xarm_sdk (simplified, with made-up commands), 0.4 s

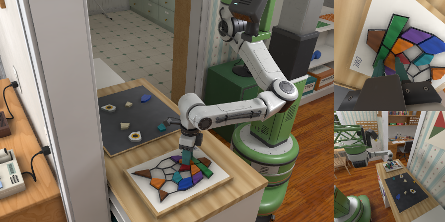R 715 242 45, 0 0 -100, 77 64 0, 29. Base. Camera 1259 920 818, -46 -70 -55, -84 54 3
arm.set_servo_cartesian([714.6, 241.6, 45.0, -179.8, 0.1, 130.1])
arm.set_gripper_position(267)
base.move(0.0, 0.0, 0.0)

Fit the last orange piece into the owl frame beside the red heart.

arm.set_servo_cartesian([714.4, 241.9, 43.6, -179.8, 0.1, 130.1])
arm.set_gripper_position(402)
